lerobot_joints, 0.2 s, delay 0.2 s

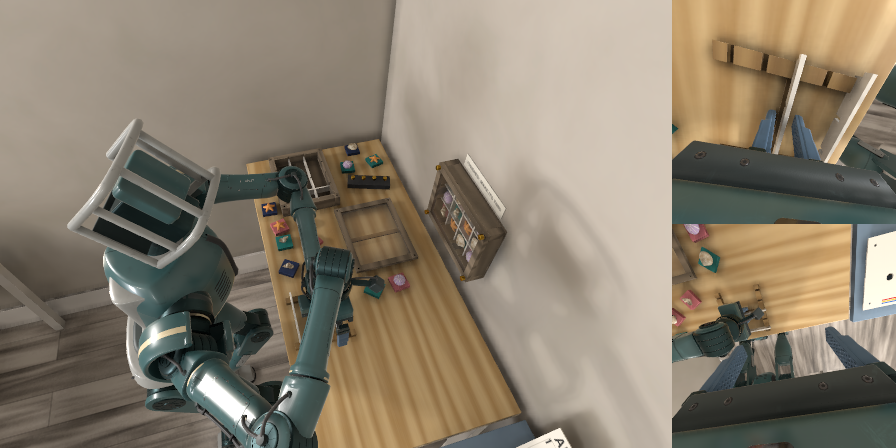R joints 131 54 -102 116 -60 98 -118, 358 -213 321, 0 0 -100, 0 -100 0, 110. L joints 81 4 -102 95 -101 79 2, 357 -65 23, 0 0 -100, -100 2 0, 24. Torso joints 353. Base. Camera 242 -619 1180, 17 60 -78, 96 -28 0
{"right_j1.pos": 130.7, "right_j2.pos": 53.5, "right_j3.pos": -102.3, "right_j4.pos": 116.0, "right_j5.pos": -59.5, "right_j6.pos": 98.3, "right_j7.pos": -117.9, "right_grip.pos": 100, "left_j1.pos": 80.8, "left_j2.pos": 3.6, "left_j3.pos": -102.0, "left_j4.pos": 95.2, "left_j5.pos": -100.6, "left_j6.pos": 78.5, "left_j7.pos": 2.4, "left_grip.pos": 22, "t1.pos": 353.4, "forward.pos": 0.0, "left.pos": 0.0, "turn_left.pos": 0.0}

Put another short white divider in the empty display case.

{"right_j1.pos": 130.7, "right_j2.pos": 53.5, "right_j3.pos": -102.3, "right_j4.pos": 116.0, "right_j5.pos": -59.5, "right_j6.pos": 98.3, "right_j7.pos": -117.9, "right_grip.pos": 100, "left_j1.pos": 80.7, "left_j2.pos": 3.8, "left_j3.pos": -101.9, "left_j4.pos": 95.3, "left_j5.pos": -100.6, "left_j6.pos": 78.2, "left_j7.pos": 1.9, "left_grip.pos": 2, "t1.pos": 353.5, "forward.pos": 0.0, "left.pos": 0.1, "turn_left.pos": 0.0}
